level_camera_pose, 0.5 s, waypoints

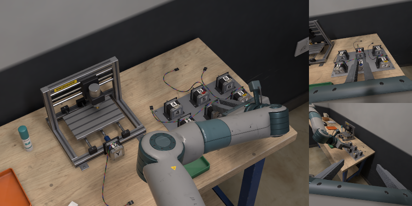R 526 981 1026, -80 52 30, 27 -12 95, 128. L 168 1161 1011, -44 56 70, 85 0 53, 18. Camera 1236, -2 75 66, 100 2 0
R631745506420552530527488595128 L542790503456556570585500553018

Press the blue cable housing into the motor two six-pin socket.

L542790503456556570585500553010
